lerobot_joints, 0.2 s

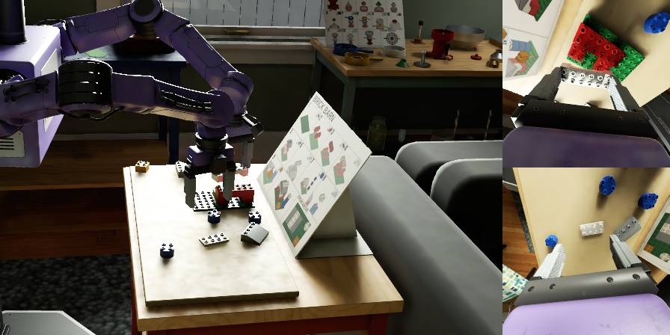R joints 124 42 48 102 88 82 -91, 507 -209 129, 0 0 -100, 91 42 0, 83. L joints 112 6 49 71 105 77 -34, 571 40 96, 0 1 -100, -87 -50 0, 89. Torso joints 656. Base. Camera 444 -1608 837, 10 91 -41, 99 -8 7
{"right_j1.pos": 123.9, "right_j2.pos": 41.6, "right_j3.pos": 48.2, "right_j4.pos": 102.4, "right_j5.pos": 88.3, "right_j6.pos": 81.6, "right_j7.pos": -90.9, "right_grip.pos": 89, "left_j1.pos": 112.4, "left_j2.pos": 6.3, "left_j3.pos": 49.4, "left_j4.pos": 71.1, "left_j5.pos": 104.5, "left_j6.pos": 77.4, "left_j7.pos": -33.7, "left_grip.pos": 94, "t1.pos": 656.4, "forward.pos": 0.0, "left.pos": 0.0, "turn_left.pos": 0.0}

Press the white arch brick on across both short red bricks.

{"right_j1.pos": 123.8, "right_j2.pos": 41.6, "right_j3.pos": 48.2, "right_j4.pos": 102.4, "right_j5.pos": 88.3, "right_j6.pos": 81.6, "right_j7.pos": -90.9, "right_grip.pos": 89, "left_j1.pos": 109.8, "left_j2.pos": 4.0, "left_j3.pos": 51.0, "left_j4.pos": 67.6, "left_j5.pos": 103.2, "left_j6.pos": 78.0, "left_j7.pos": -51.0, "left_grip.pos": 80, "t1.pos": 656.4, "forward.pos": -0.1, "left.pos": 0.0, "turn_left.pos": 0.0}
